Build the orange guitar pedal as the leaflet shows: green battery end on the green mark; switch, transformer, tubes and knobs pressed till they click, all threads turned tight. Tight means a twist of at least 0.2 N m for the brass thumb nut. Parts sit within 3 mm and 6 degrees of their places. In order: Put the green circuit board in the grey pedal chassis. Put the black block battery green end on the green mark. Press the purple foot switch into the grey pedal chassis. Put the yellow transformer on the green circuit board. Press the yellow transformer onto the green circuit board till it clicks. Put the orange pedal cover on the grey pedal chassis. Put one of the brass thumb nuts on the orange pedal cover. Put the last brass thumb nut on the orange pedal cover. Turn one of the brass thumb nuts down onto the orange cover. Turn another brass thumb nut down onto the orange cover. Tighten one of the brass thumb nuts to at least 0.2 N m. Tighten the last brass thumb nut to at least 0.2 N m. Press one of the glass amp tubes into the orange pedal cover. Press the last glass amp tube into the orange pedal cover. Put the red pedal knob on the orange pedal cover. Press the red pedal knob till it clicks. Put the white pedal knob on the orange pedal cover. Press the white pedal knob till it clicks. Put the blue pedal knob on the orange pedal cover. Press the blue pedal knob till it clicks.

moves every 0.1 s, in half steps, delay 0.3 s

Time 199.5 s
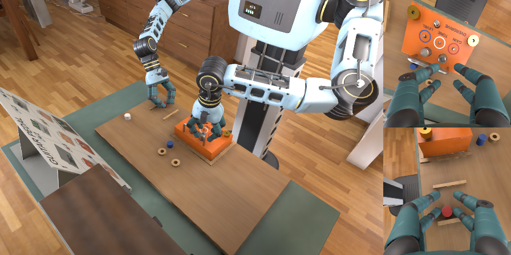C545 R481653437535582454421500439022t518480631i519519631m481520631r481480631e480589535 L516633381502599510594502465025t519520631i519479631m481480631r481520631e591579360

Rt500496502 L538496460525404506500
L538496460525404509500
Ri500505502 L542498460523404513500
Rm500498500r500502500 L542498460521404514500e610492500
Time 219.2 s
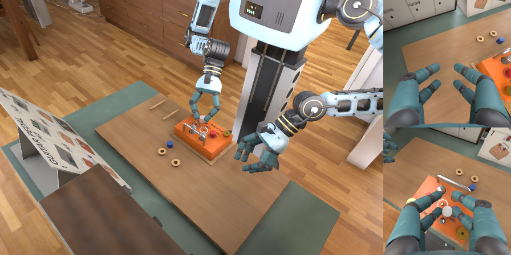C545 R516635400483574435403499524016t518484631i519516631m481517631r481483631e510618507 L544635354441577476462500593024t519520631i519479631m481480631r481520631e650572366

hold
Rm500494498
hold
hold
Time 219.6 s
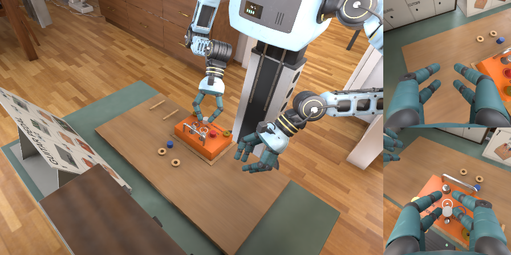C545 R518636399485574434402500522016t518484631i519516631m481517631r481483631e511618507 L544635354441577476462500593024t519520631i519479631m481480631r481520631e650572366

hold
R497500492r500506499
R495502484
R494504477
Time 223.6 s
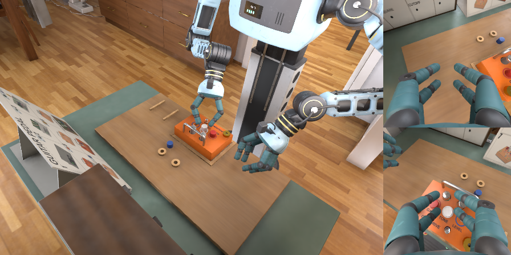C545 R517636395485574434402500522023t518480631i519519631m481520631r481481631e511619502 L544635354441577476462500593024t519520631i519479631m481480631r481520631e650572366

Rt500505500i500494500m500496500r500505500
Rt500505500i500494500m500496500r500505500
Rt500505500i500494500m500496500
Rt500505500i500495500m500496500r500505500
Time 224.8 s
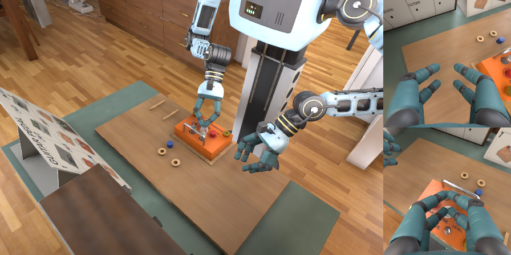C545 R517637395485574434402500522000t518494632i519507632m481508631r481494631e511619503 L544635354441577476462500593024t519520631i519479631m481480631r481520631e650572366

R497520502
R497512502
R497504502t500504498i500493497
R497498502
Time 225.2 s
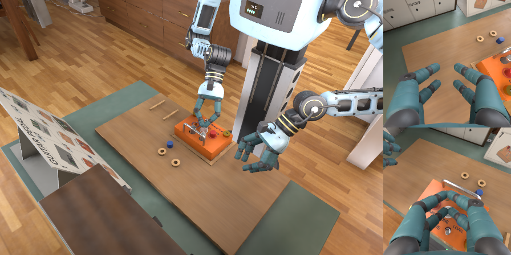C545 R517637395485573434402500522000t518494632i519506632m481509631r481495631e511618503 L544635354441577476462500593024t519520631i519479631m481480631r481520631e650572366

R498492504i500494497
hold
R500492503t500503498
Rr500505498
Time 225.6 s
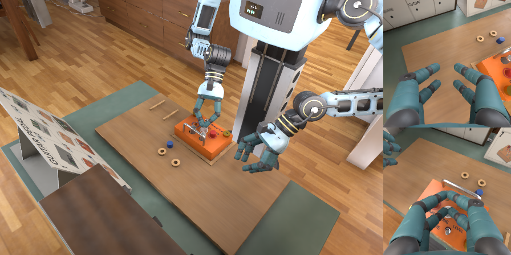C545 R517637395485574434402500522000t518494632i519506632m481508630r481495631e511619503 L544635354441577476462500593024t519520631i519479631m481480631r481520631e650572366

Ri500494497
hold
hold
R493476501502504499500i500495497
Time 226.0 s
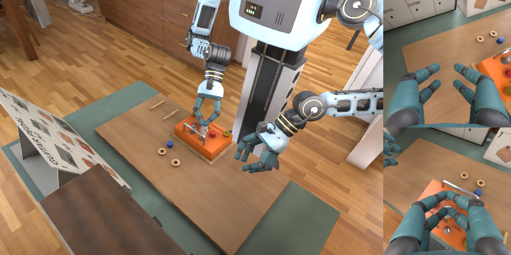C545 R517636395485574435402500522000t518494631i519506632m481508631r481495631e511619502 L544635354441577476462500593024t519520631i519479631m481480631r481520631e650572366

R482454496504514499500t500502498r500504498
R453446486513536497500t500497499i500501499m500501499r500499499e510500426
R425454475523558494500t500487500i500512500m500509500r500489500e517494392
R401472468528576491500t500482501i500518501m500515501r500483501e518484371
R389490465530584487500i500516501r500484501
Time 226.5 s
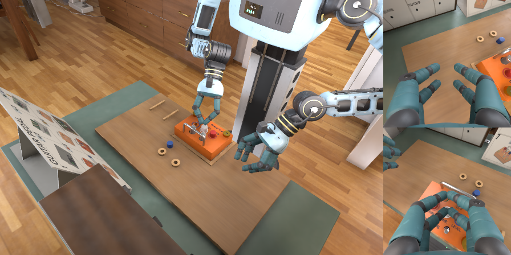C545 R516633394484575435403500524000t518494631i519506631m481508631r481495631e511619501 L544635354441577476462500593024t519520631i519479631m481480631r481520631e650572366

R386516468529588482500r500490500
R392540473528584481500t500498500
R418564483520566484500i500501500
R449578489513542490500t500501500
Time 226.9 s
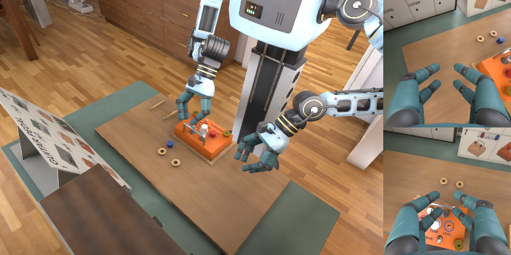C545 R502629390468583455417499556027t518477631i519521632m481520631r481481631e514617483 L544635354441577476462500593024t519520631i519479631m481480631r481520631e650572366

R473576498505522496500
R488564501502510499500
R495542504t500501500i500499500e498502507
R500522503e494502505
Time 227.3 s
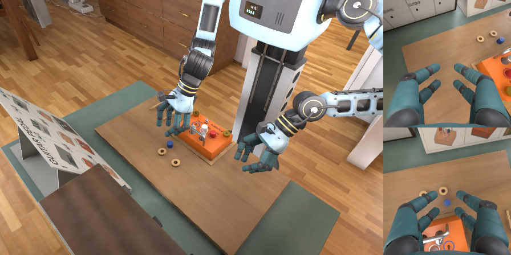C545 R487637386463591480445496583033t518475631i519525632m481523631r481477631e516612469 L544635353441577476462500593024t519520631i519479631m481480631r481520631e650572366

Re495500504
hold
hold
R498518501
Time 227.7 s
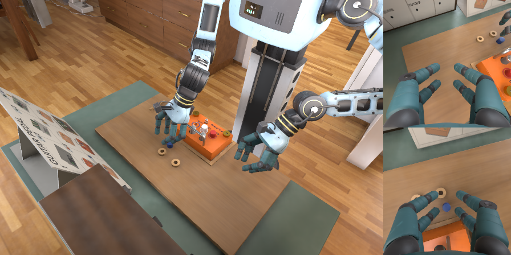C545 R486645386463591483448495585031t518477631i519524632m481523631r481477631e516612469 L544635354441577476462500593024t519520631i519479631m481480631r481520631e651572366

R498536501
R498544501
R500542503
R500528503
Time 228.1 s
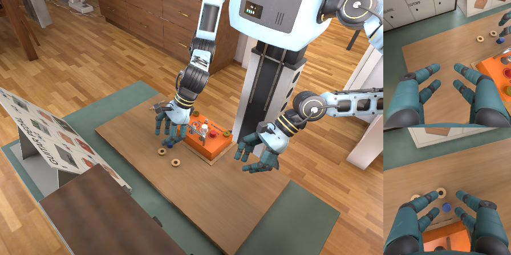C545 R486646386463591483448495585030t518477631i519524632m481523631r481477631e516612470 L544635354441577476462500593024t519520631i519479631m481480631r481520631e651572366

hold
hold
Rt500505500i500494500m500494500r500505500
hold
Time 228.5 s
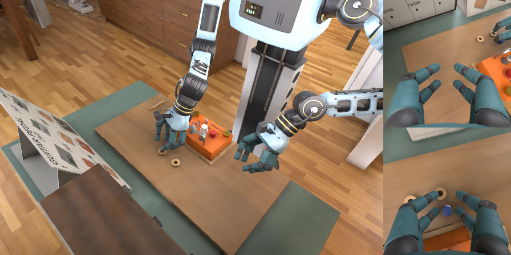C545 R485653386463591483448495585030t518477631i519524632m481523631r481477631e516613470 L544635354441577476462500593024t519520631i519479631m481480631r481520631e650572366

Rt500505500i500494500m500494500r500505500
Rt500504499i500494498m500494498r500505499
Rt500512495i500481492m500481492r500518493
Rt500501500i500499500m500499500r500502500
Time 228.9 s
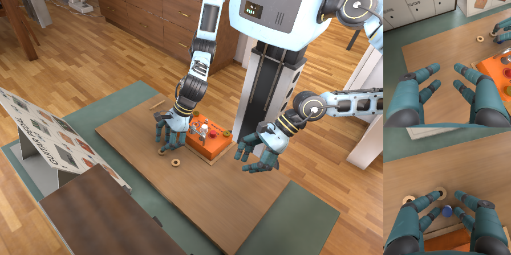C545 R485654386463591483448495585023t518480631i519520632m481519632r481480631e516613471 L544635354441577476462500593024t519520631i519479631m481480631r481520631e650572366

Rr500502500
hold
Rr500503500
hold
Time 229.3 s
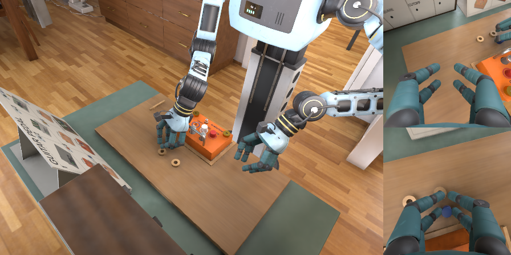C545 R485654386463591483448495585003t518489629i519508628m481516631r481482631e516613471 L544635354441577476462500593024t519520631i519479631m481480631r481520631e650572366

Ri500501500r500503500
R500496503m500498499
R500476503r500503499
R500452503
R500426503r500504499
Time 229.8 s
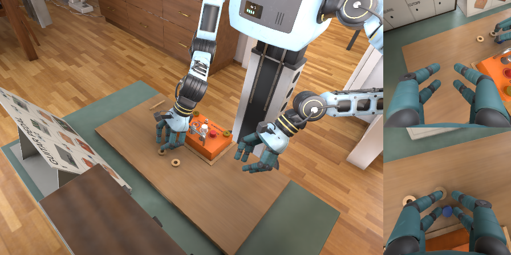C545 R485654386463591483448495585015t518484631i519516631m481518632r481483632e516613471 L544635354441577476462500593024t519520631i519479631m481480631r481520631e650572366

R502410503500496500500m500497499e488490484
R509396508500480500500e481494492
R520390515500460500500m500496499e476496501
R530406522500438500500e472504519
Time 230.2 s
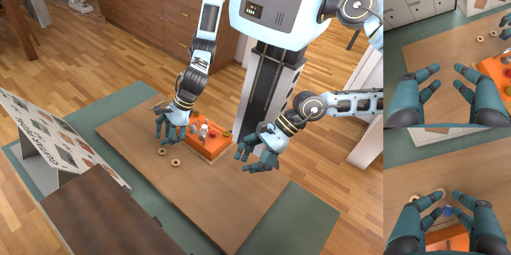C545 R485646386463591482448496585016t518484631i519516631m481518632r481483631e516613470 L544635354441577476462500593024t519520631i519479631m481480631r481520631e650572366

R538430529502422499500m500496498
R544458534502412499500m500495498
R547476534503408500500r500504498
R548490536503406500500
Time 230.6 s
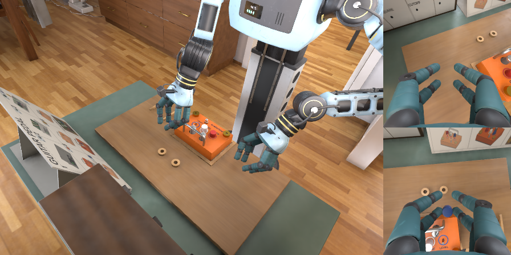C545 R489630388468591474430496572016t518484631i519516631m481518631r481483632e513612470 L544635354441577476462500593024t519520631i519479631m481480631r481520631e651572366

R548496536502404499500
R548500539502404499500e463504550
R548502539502404499500m500495499e461500548
R548508541500406500500e463498544
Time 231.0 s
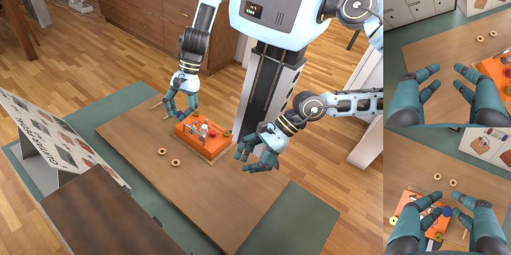C545 R496626392484591463405495529016t518484631i519516631m481517631r481483631e509614478 L544635354441577476462500593024t519520631i519479631m481480631r481520631e651572366

R548514541502406499500e465496540
R544530539502412499500
R540542535502422499500m500495499r500505499
R528552526500446497500
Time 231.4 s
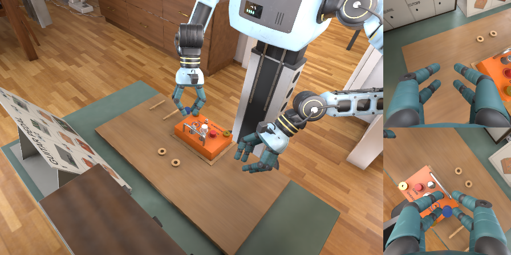C545 R504626398503592460403494478016t518484631i519516631m481517631r481483631e503615485 L544635354441577476462500593024t519520631i519479631m481480631r481520631e651572366

R515552516
R507538509m500494498
hold
R501508504500498500500r500506498
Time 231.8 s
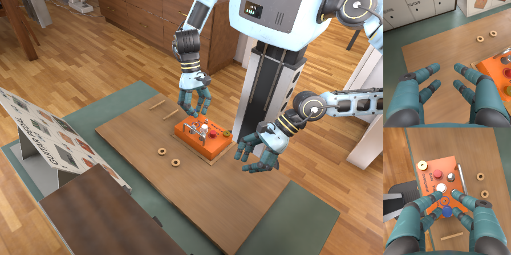C545 R510633403518592465418495442016t518484631i519516631m481517631r481483631e499614491 L544635354441577476462500593024t519520631i519479631m481480631r481520631e651572366

hold
hold
hold
R506502495
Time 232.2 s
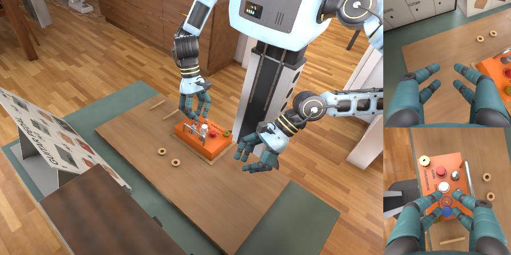C545 R511637404520592466420495440016t518484631i519516631m481517631r481483631e499615494 L544635354441577476462500593024t519520631i519479631m481480631r481520631e651572366

R510504490501500502500
R513506485
R513504485r500507498
R510504490
R506504495500500500500
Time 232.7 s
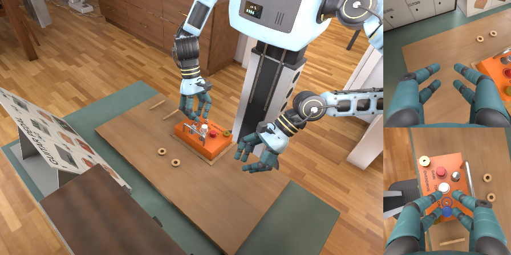C545 R511637403520592466420495440016t518484631i519516631m481517631r481483631e500615493 L544635354441577476462500593024t519520631i519479631m481480631r481520631e651572366

R502506499
R501508502m500494498
R500510503r500507497
R500510503
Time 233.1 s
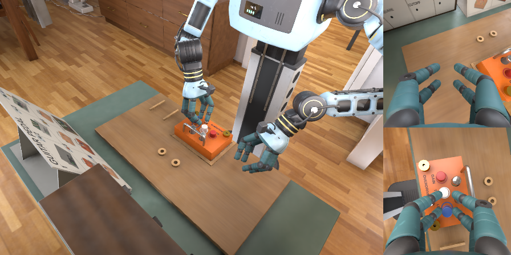C545 R513638401520592467420495440016t518484631i519516631m481517631r481483631e500615491 L544635354441577476462500593024t519520631i519479631m481480631r481520631e651572366

R500510503
R500510503
Rr500507498
Rm500493498
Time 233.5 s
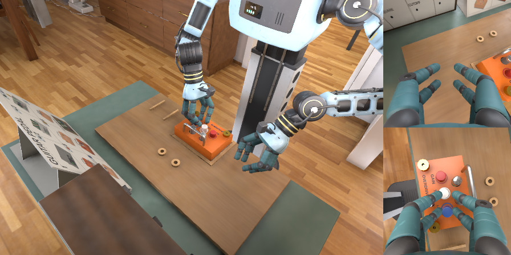C545 R513640401520592467420495440016t518484631i519516631m481517631r481483631e501615491 L544635354441577476462500593024t519520631i519479631m481480631r481520631e651572366

hold
hold
Rt500496500i500504500m500497498r500503498
Rt500494500i500506500m500500498r500500499
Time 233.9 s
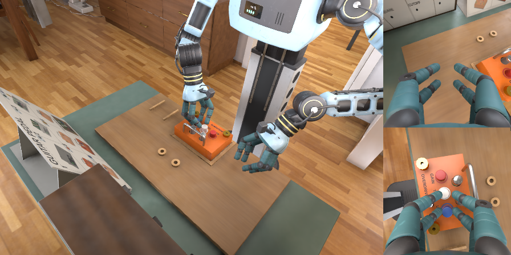C545 R513641401520592467420495440016t518484631i519516631m481517631r481483631e501615491 L544635354441577476462500593024t519520631i519479631m481480631r481520631e651572366

Rm500501498r500499499
Rm500501499r500499499
Rm500501499r500499499
Rm500502500r500498500
Rm500503501r500497501
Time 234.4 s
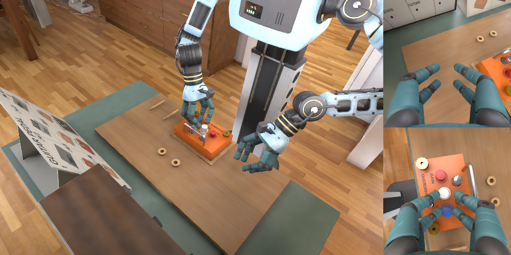C545 R513641401520592467420495440025t518479631i519521631m481518630r481482630e501615491 L544635354441577476462500593024t519520631i519479631m481480631r481520631e651572366

Rr500497501
hold
hold
R498488504493500491500
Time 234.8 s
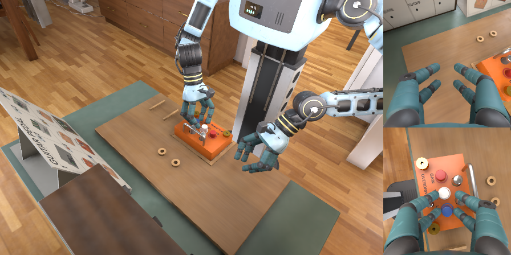C545 R513641401520592467420495440027t518478631i519522631m481521630r481479630e501615491 L544635354441577476462500593024t519520631i519479631m481480631r481520631e651572366

R495478507484500482500
R493474508477500474500
R493474508476500473500
R495482507481500479500
hold
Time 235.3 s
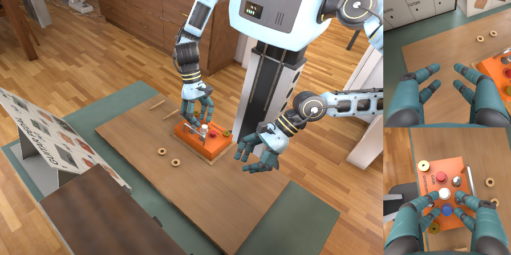C545 R513639401525589463420497440028t518478631i519522631m481521631r481479631e501615493 L544635354441577476462500593024t519520631i519479631m481480631r481520631e651572366

hold
Rt500505500i500495500m500496501r500504501
hold
Rt500505500i500495500m500496500r500504500
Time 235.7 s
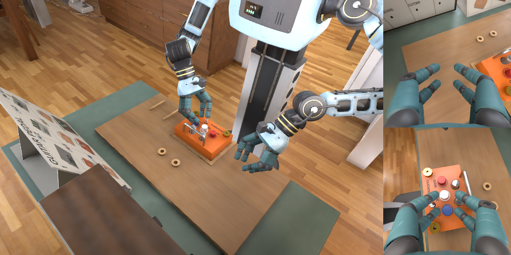C545 R512636401534582455420500440028t518478631i519522631m481521631r481479631e502616498 L544635354441577476462500593024t519520631i519479631m481480631r481520631e651572366

Rt500505500i500495500m500495500r500506500
Rt500505500i500495500m500494500r500506500
Rt500505500i500495500r500505500
Rt500505500i500495500m500495500r500506500
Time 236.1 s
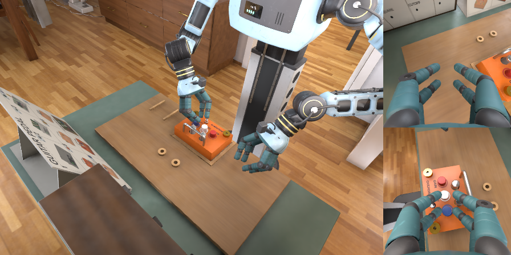C545 R512636401534582454420500440018t518483631i519518631m481518631r481482631e502616498 L544635354441577476462500593024t519520631i519479631m481480631r481520631e651572366

Rt500505500i500495500m500495500r500506500
Rt500505500i500495500m500495500r500506500
Rt500505500i500495500m500495500r500506500
Rt500502500r500502500
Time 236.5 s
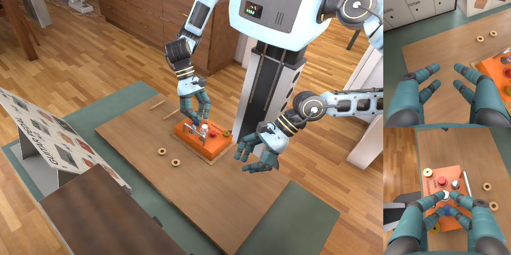C545 R512636401534582454420500440005t518490631i519511631m481511631r481489631e502616498 L544635354441577476462500593024t519520631i519479631m481480631r481520631e651572366

R500504503t500509496i500486494m500486494r500514494
R500510503t500520488i500470480m500470480r500530480
R500516503t500515492i500477486m500477486r500524486
R501518502t500508496i500487493m500487493r500513493
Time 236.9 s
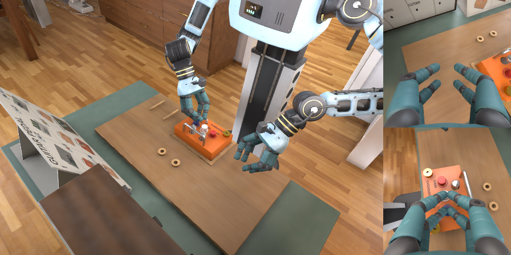C545 R512636401534582454420500440000t518494631i519508632m481508632r481494632e502616498 L544635354441577476462500593024t519520631i519479631m481480631r481520631e651572366

R500520503t500501499i500497498m500497498r500504498
R500522503r500503498
R500522503t500501499i500497498m500497498r500502498
Rm500497499r500502499
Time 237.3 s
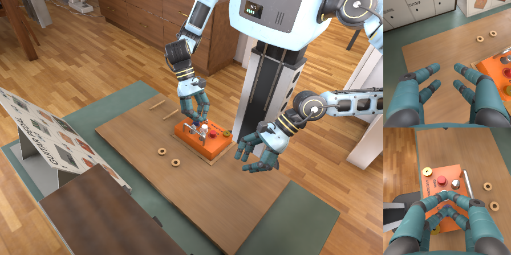C545 R512637401534582454420499440000t518495630i519506631m481506631r481496631e502616499 L544635354441577476462500593024t519520631i519479631m481480631r481520631e651572366

R500512503m500498499
R500504503r500502500
R500496503m500499500r500501500
R500490503
hold
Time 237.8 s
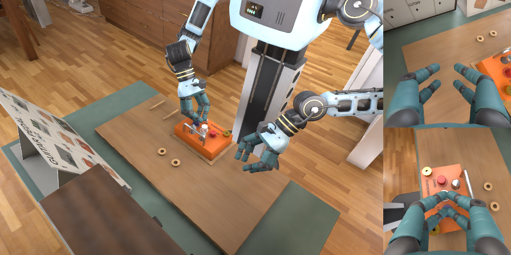C545 R512638401534582454420499440000t518494630i519507631m481506629r481495629e502616499 L544635354440577476462500593024t519520631i519479631m481480631r481520631e650572366

hold
hold
Rr500502499
hold
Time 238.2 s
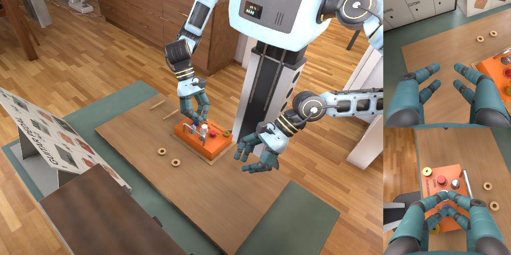C545 R512637401534582454420500440000t518494630i519507630m481508630r481494630e502616499 L544635354441577476462500593024t519520631i519479631m481480631r481520631e650572366

hold
R487484510t500499500i500500499m500501500r500499500
R473470521499502498500t500485502i500513502m500514502r500485502
R442460540496504498500t500471502i500528502m500528502r500470502
R418456557496506498500t500470500i500530500m500530500r500469500
R396456571496508498500t500481499i500521499m500521499
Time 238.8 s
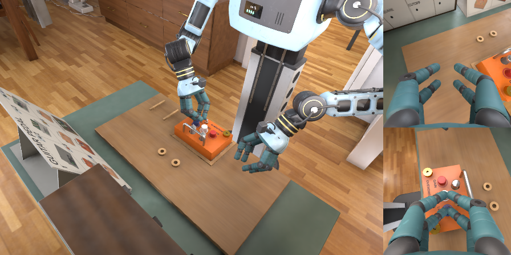C545 R512636401534582454420500440000t518494630i519507630m481508630r481494630e502616499 L544635354441577476462500593024t519520631i519479631m481480631r481520631e651572366

R390456576496508498500t500493499m500510499r500490499
R393460574496508498500
R405464567498508497500r500499500
R425472554498506497500m500499500
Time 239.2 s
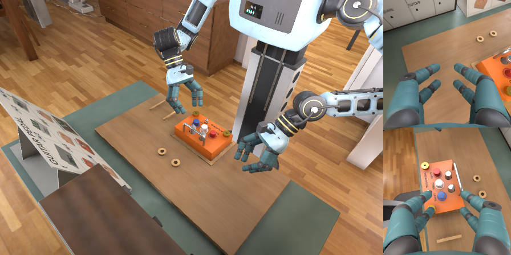C545 R501630409534581451418500442056t518463632i519535632m481536632r481464632e498614505 L544635354441577476462500593024t519520631i519479631m481480631r481520631e651572366

R446480538m500499500r500501500
R467488523i500499500
R484494512500502500500t500501500m500499500
hold
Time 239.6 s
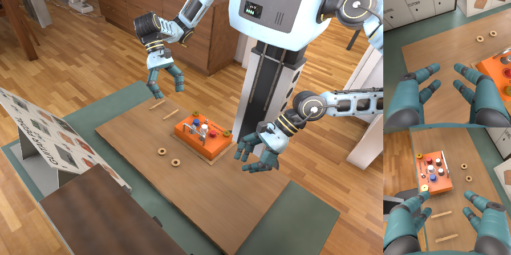C545 R486624418533579449416500446061t518461631i519539631m481539631r481461631e493611512 L544635354441577476462500593024t519520631i519479631m481480631r481520631e651572366

hold
hold
hold
hold
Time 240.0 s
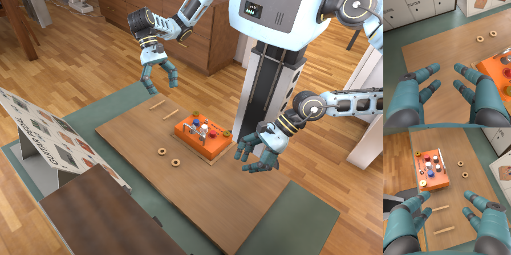C545 R481622422533579448415500447060t518462631i519538631m481539631r481461631e492610514 L544635354441577476462500593024t519520631i519479631m481480631r481520631e651572366

hold
hold
hold
hold
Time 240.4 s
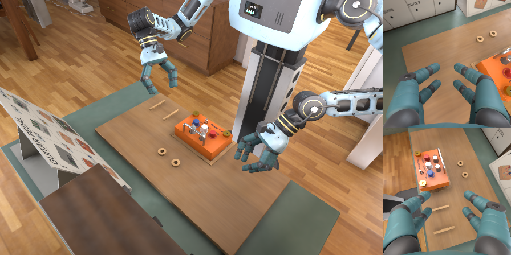C545 R481622422533579448415500447060t518462631i519538631m481538631r481461631e492610514 L544635354441577476462500593024t519520631i519479631m481480631r481520631e651572366

hold
hold
hold
hold
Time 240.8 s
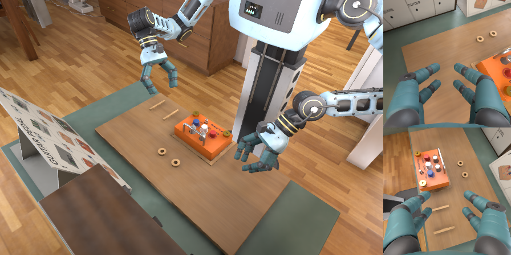C545 R481622422533579448415500447060t518462631i519538631m481538631r481461631e492610514 L544635354441577476462500593024t519520631i519479631m481480631r481520631e651572366

done
